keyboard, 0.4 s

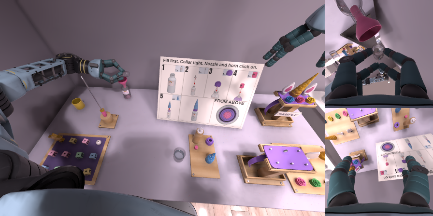R 362 195 309, 0 100 0, -96 0 29, 112, tips 19 -66 131, 19 66 131, -19 66 131, -19 -66 131. L -195 373 502, 96 27 8, 9 -55 83, 20, tips 19 17 132, 19 -19 131, -19 -7 127, -19 7 127. Base. Head 17 52. Camera 559, 0 79 62, 100 0 0

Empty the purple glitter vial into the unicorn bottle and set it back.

R> w1 L> a52 f34 s22 i27 e22 j13 x15
